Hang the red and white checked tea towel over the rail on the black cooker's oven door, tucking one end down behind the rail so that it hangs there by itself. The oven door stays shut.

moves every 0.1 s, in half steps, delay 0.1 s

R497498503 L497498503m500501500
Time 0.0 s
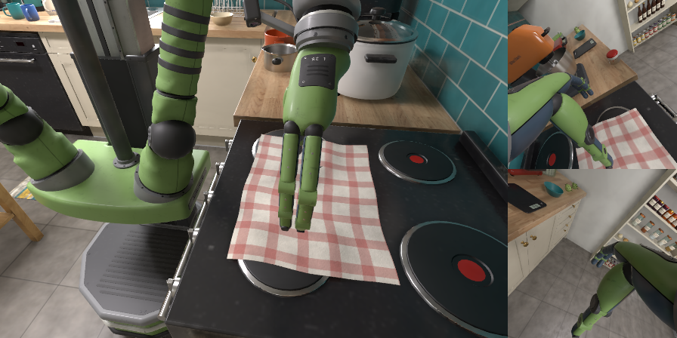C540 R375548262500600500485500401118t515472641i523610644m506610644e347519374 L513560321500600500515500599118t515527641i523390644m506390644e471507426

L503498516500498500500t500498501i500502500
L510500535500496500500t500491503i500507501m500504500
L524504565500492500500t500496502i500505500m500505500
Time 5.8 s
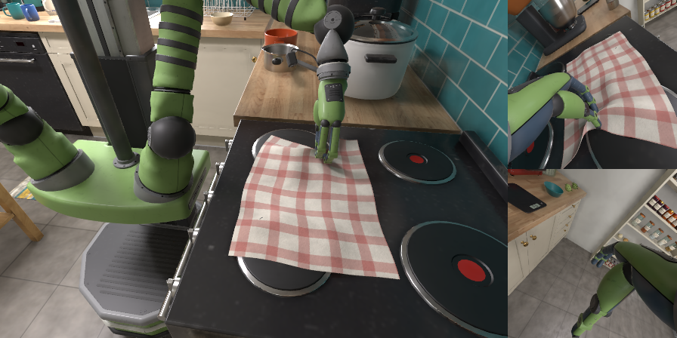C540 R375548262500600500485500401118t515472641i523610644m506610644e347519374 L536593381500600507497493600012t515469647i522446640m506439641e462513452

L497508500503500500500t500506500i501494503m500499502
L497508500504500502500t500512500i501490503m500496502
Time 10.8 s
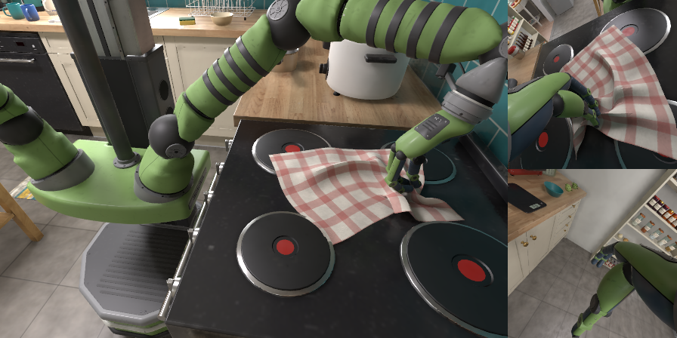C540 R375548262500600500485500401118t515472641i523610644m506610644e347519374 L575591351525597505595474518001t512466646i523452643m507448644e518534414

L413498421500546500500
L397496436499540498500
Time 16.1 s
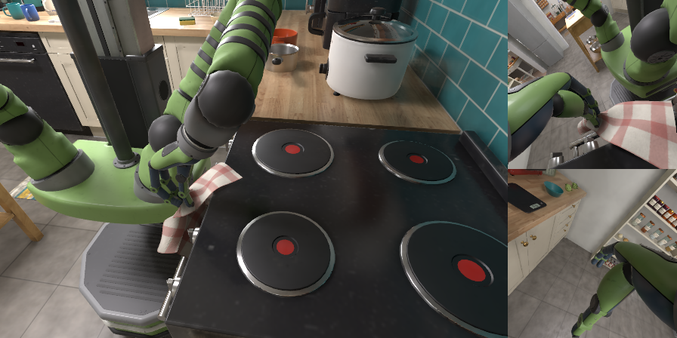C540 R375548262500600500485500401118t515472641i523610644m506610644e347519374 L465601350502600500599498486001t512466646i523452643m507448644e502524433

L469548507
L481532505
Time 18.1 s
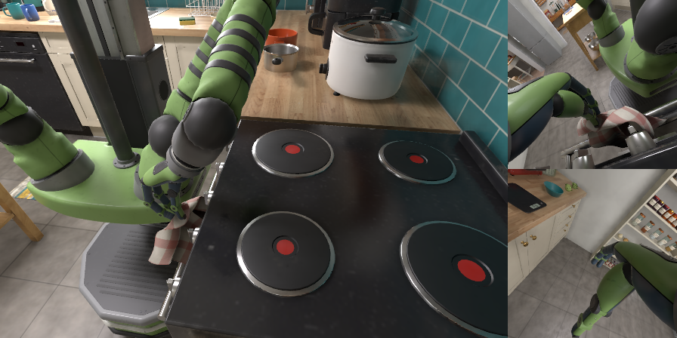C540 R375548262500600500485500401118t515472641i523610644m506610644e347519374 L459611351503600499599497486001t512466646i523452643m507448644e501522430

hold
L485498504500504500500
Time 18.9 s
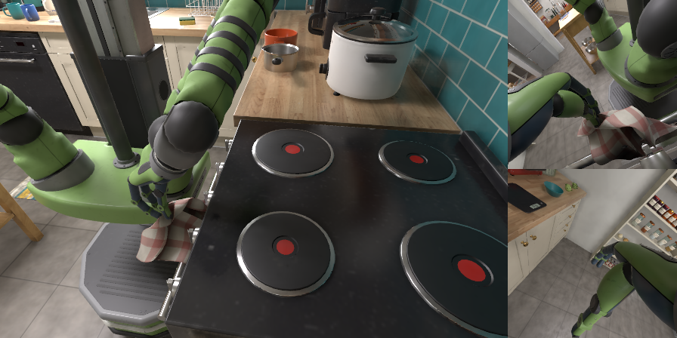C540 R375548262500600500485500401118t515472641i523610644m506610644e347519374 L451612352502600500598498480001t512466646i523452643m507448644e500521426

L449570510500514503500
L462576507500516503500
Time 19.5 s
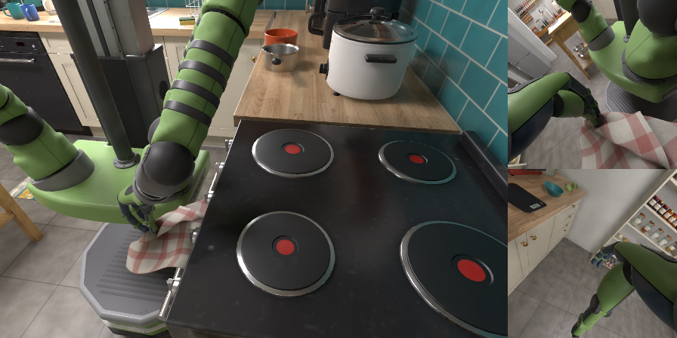C540 R375548262500600500485500401118t515472641i523610644m506610644e347519374 L441626353500600500595500469001t512466646i523452643m507448644e493514410

L504546502
L506528501
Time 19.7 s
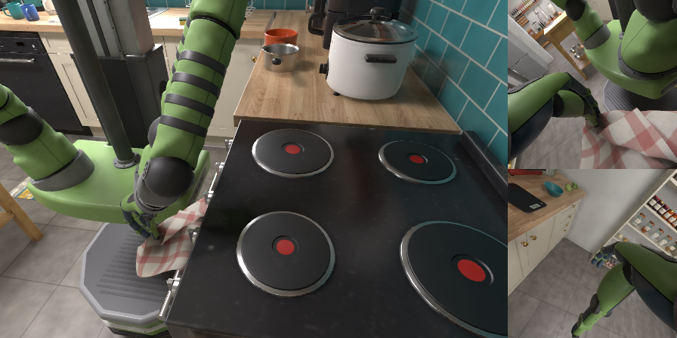C540 R375548262500600500485500401118t515472641i523610644m506610644e347519374 L440633354500600501594500465001t512466646i523452643m507448644e488512404

hold
L501504502499502498500
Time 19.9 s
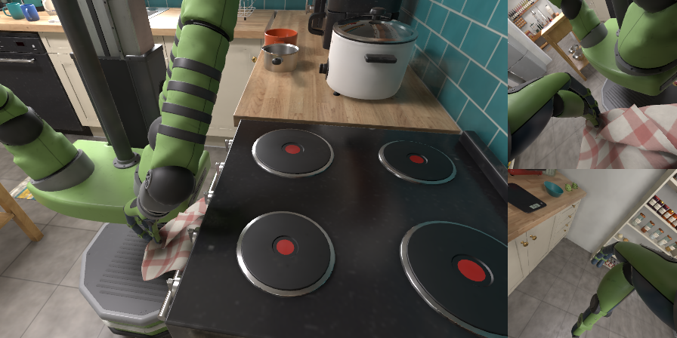C540 R375548262500600500485500401118t515472641i523610644m506610644e347519374 L441636354500600500593500463001t512466646i523452643m507448644e485511400

hold
hold
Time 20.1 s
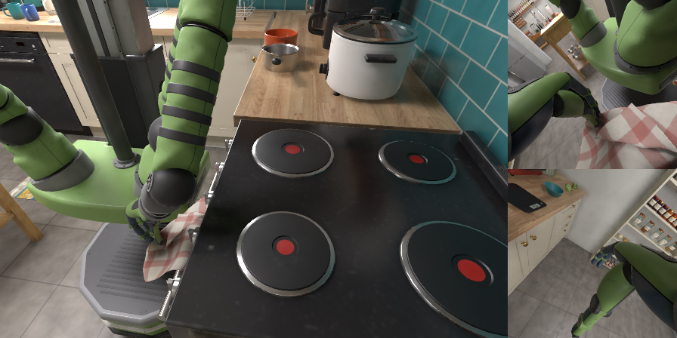C540 R375548262500600500485500401118t515472641i523610644m506610644e347519374 L441637353500600500593500463001t512466646i523452643m507448644e484511399

hold
hold
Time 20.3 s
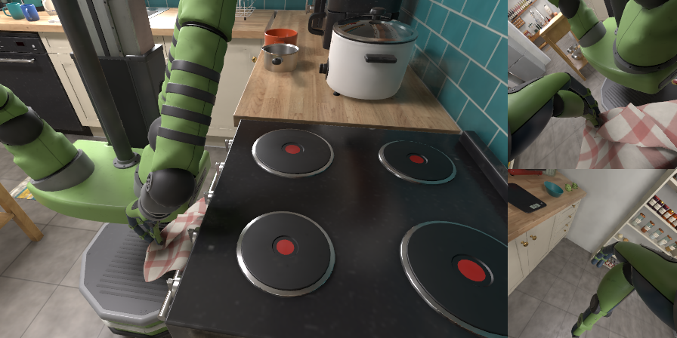C540 R375548262500600500485500401118t515472641i523610644m506610644e347519374 L441637353500600500593500462001t512466646i523452643m507448644e484511399

hold
hold
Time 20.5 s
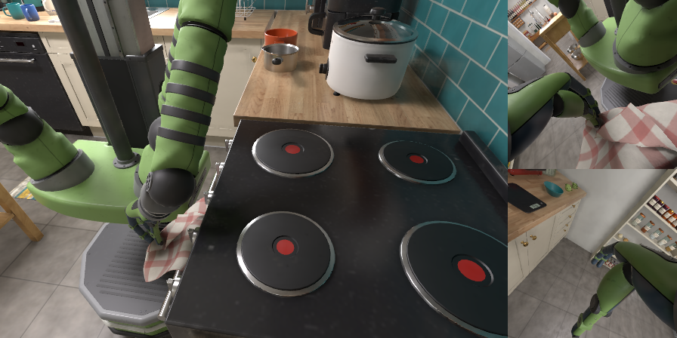C540 R375548262500600500485500401118t515472641i523610644m506610644e347519374 L441637353500600500593500462001t512466646i523452643m507448644e484511399

hold
hold
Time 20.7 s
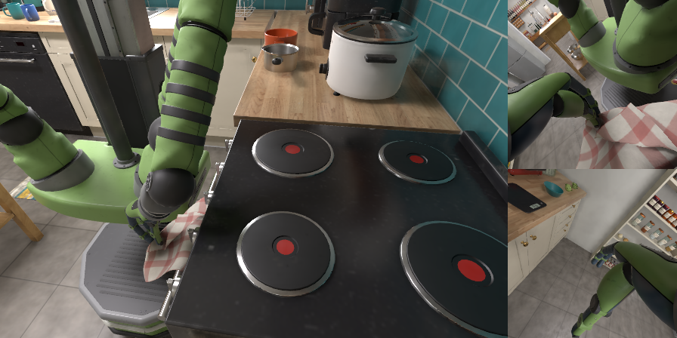C540 R375548262500600500485500401118t515472641i523610644m506610644e347519374 L441637353500600500593500462001t512466646i523452643m507448644e484511399

hold
hold
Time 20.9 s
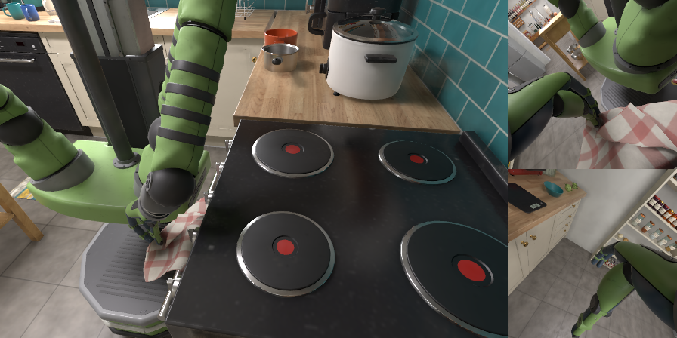C540 R375548262500600500485500401118t515472641i523610644m506610644e347519374 L441637353500600500593500462001t512466646i523452643m507448644e484511399

hold
hold
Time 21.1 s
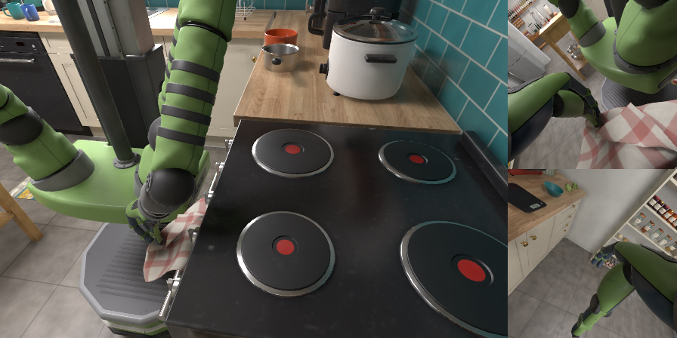C540 R375548262500600500485500401118t515472641i523610644m506610644e347519374 L441637353500600500593500462001t512466646i523452643m507448644e484511399

hold
hold
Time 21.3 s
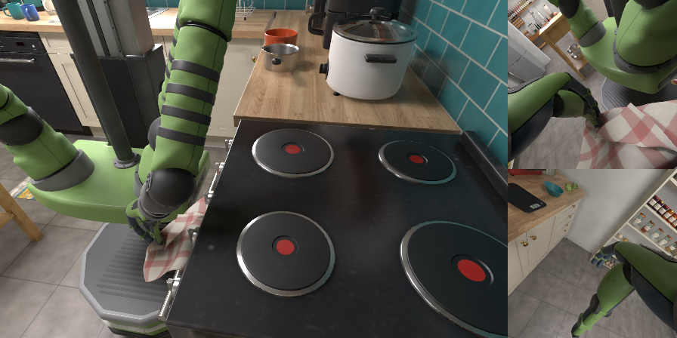C540 R375548262500600500485500401118t515472641i523610644m506610644e347519374 L441637353500600500593500462001t512466646i523452643m507448644e484511399

L497498503t505470495m499511495
L494498502t504483498i498506495m499503497
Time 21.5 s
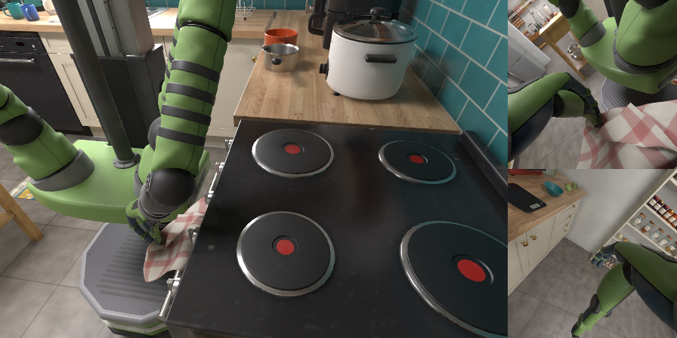C540 R375548262500600500485500401118t515472641i523610644m506610644e347519374 L441637353500600500593500462001t512466646i523452643m507448644e484511399

L491498502t503508501i500489499m500489499
L491498502t503524501i500477501m500482500
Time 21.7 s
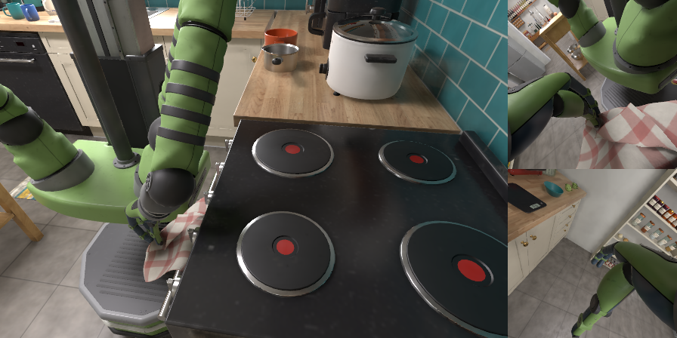C540 R375548262500600500485500401118t515472641i523610644m506610644e347519374 L441637353500600500593500462001t512466646i523451643m506448644e484511399

L491496502t502530499i500476501m500481500
L493496503t500520499i500486501
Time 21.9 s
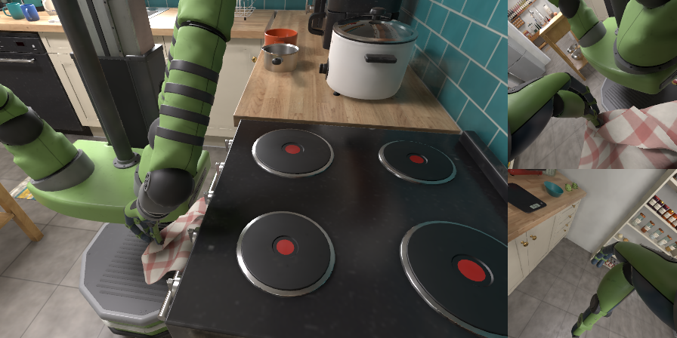C540 R375548262500600500485500401118t515472641i523610644m506610644e347519374 L440637353500600500593500462019t515473647i523440643m506438643e484511399

L493496503t500507499m500496500
L493496503t500501500
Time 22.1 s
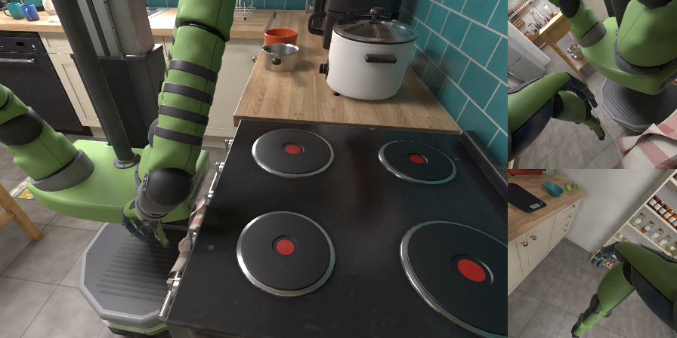C540 R375548262500600500485500401118t515472641i523610644m506610644e347519374 L440636353500600500593500462049t515491646i523427644m506427643e484511399

L493496503
L491496502
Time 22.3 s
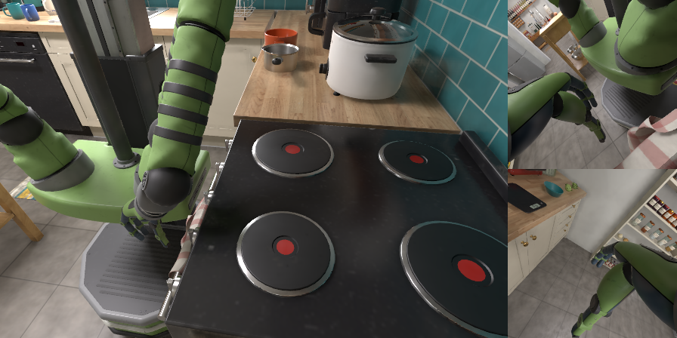C540 R375548262500600500485500401118t515472641i523610644m506610644e347519374 L439636354500600500593500462051t515492646i523426644m506427644e484511399

L490486503
L486472501
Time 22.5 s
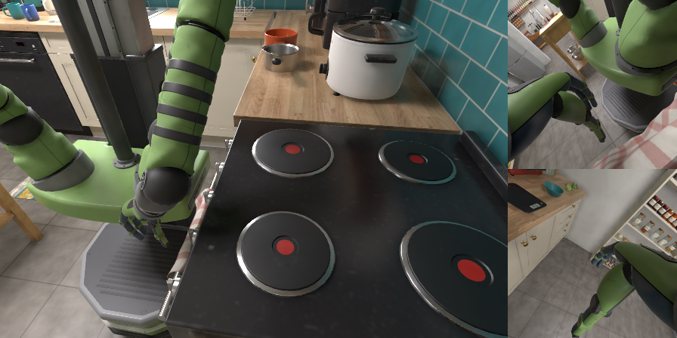C540 R375548262500600500485500401118t515472641i523610644m506610644e347519374 L439636354500600500593500462051t515492646i523426644m506427644e484511400

L482446499
L476424496
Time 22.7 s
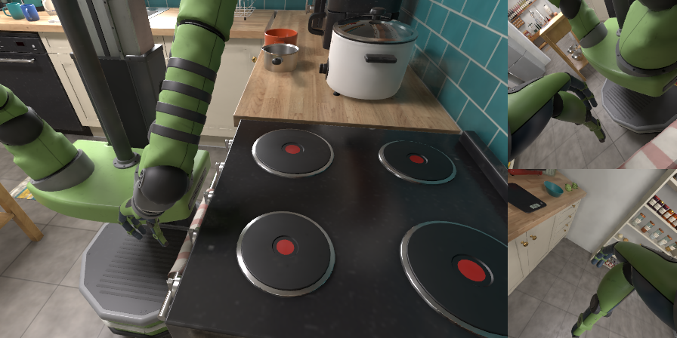C540 R375548262500600500485500401118t515472641i523610644m506610644e347519374 L438635354500600500593500462051t515492646i523426644m506427644e485511401

L475402494
L477388493
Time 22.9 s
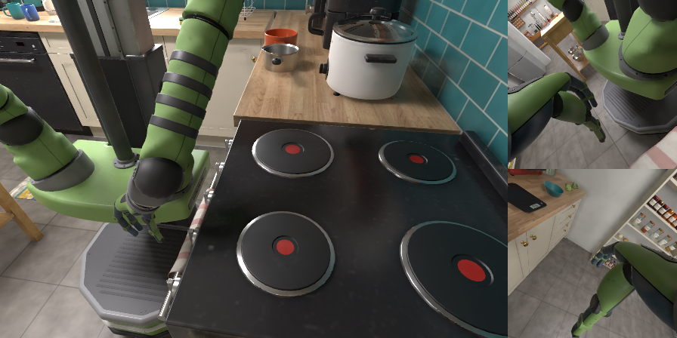C540 R375548262500600500485500401118t515472641i523610644m506610644e347519374 L437630353500600500593500462051t515492646i523426644m506427644e488512404

L481378492
L482376491
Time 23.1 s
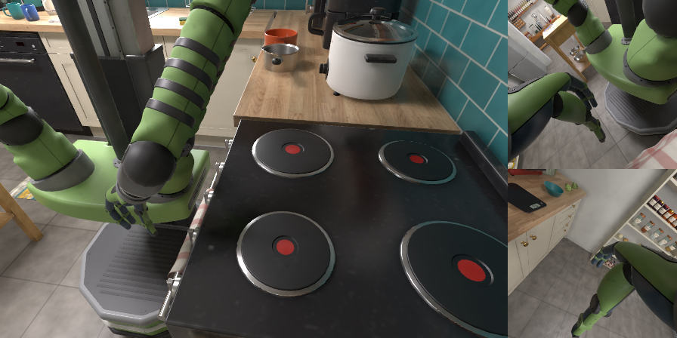C540 R375548262500600500485500401118t515472641i523610644m506610644e347519374 L435622353500600500593500462051t515492646i523426644m506427644e492514409

L488388492
L491406495
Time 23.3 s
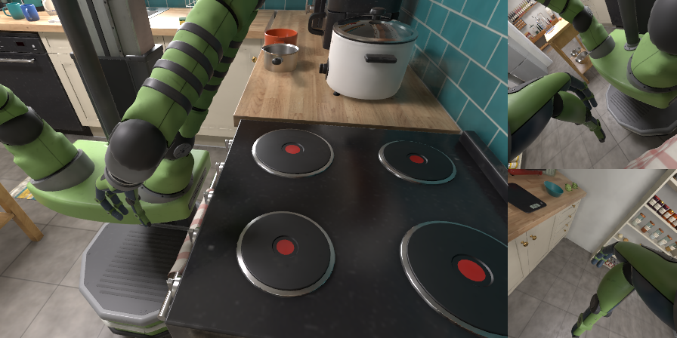C540 R375548262500600500485500401118t515472641i523610644m506610644e347519374 L434613352501600500593499462051t515492646i523426644m506427644e496516413

L495438497501500502500
hold
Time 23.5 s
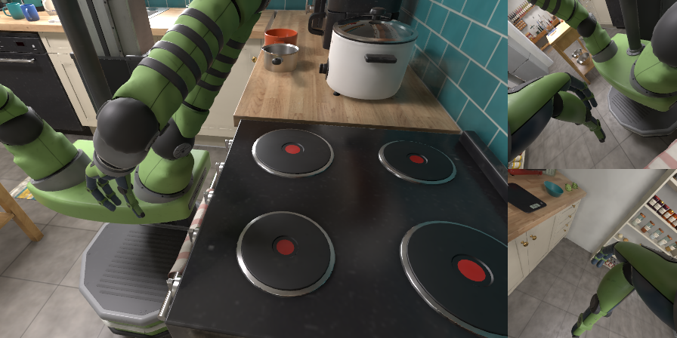C540 R375548262500600500485500401118t515472641i523610644m506610644e347519374 L433605351501600500593499462051t515492646i523426644m506427644e497517416

hold
L498494501
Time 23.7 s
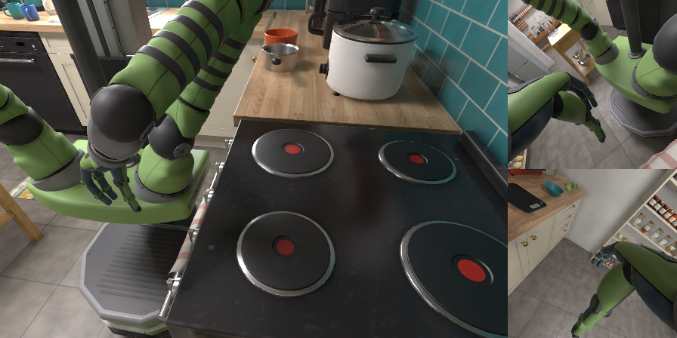C540 R375548262500600500485500401118t515472641i523610644m506610644e347519374 L433602351500600500593500462051t515492646i523426644m506427644e498518416

hold
hold
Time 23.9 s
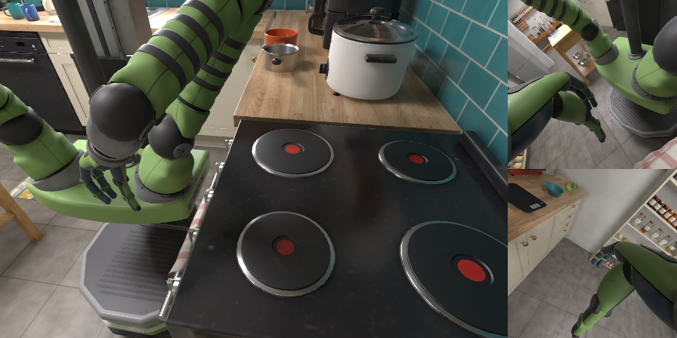C540 R375548262500600500485500401118t515472641i523610644m506610644e347519374 L433601351500600500593500462051t515492646i523426644m506427644e498518416

hold
hold
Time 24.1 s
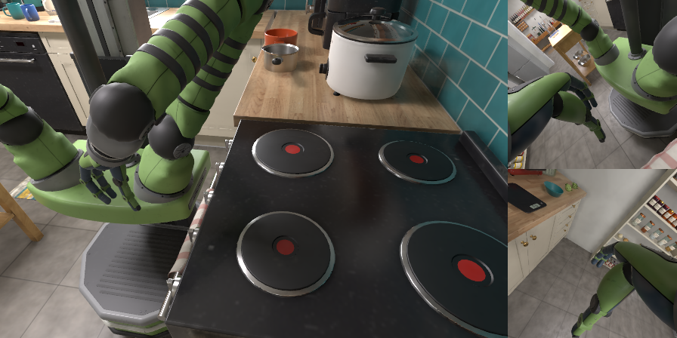C540 R375548262500600500485500401118t515472641i523610644m506610644e347519374 L433601351500600500593500462051t515492646i523426644m506427644e498518416

hold
hold
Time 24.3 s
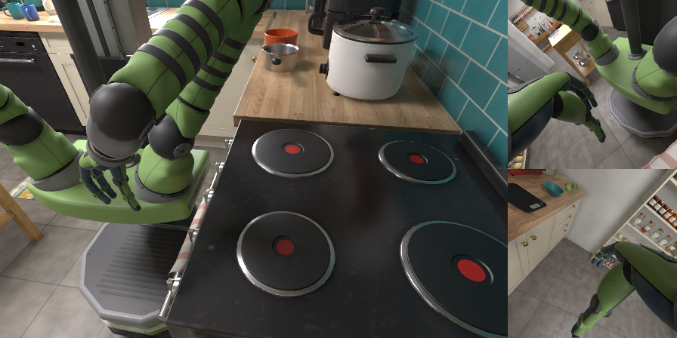C540 R375548262500600500485500401118t515472641i523610644m506610644e347519374 L433601351500600500593500462051t515492646i523426644m506427644e498518416

hold
hold
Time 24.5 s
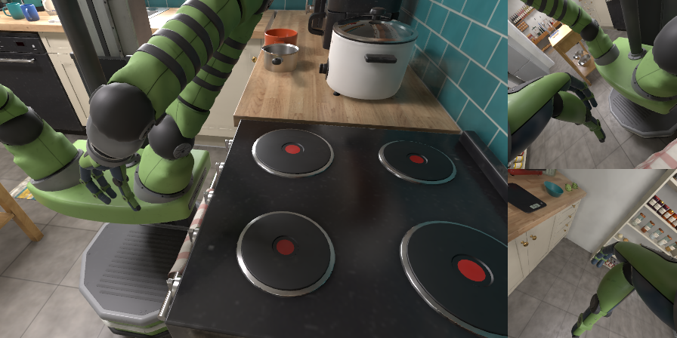C540 R375548262500600500485500401118t515472641i523610644m506610644e347519374 L433601351500600500593500462051t515492646i523426644m506427644e498518416

hold
hold
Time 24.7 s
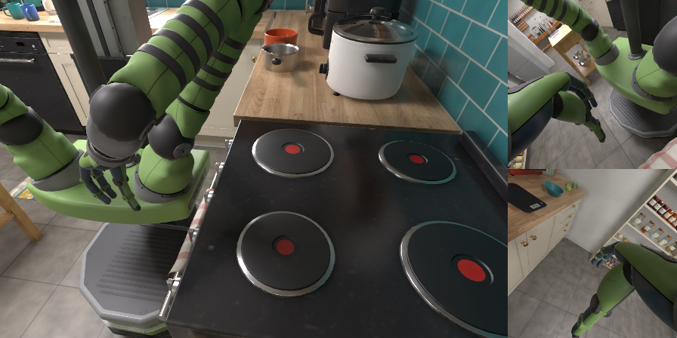C540 R375548262500600500485500401118t515472641i523610644m506610644e347519374 L433601351500600500593500462051t515492646i523426644m506427644e498518416

hold
hold
